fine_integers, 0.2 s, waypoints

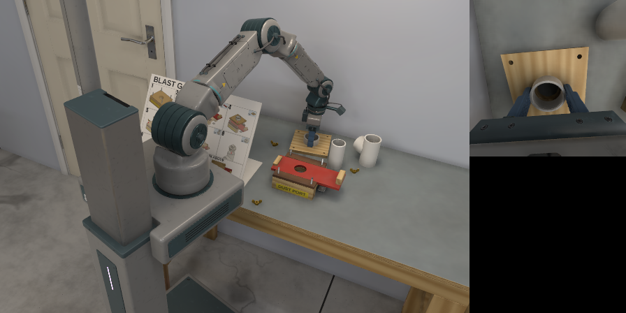R 676 -34 26, 0 1 -100, -91 -42 0, 57. Base. Camera -551 -699 944, 61 52 -59, 66 -75 2
67598,-3432,2604,-26486,16829,88,5691,0,0,0

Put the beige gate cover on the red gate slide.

67491,-3428,3254,-26475,16828,71,4619,2,0,0
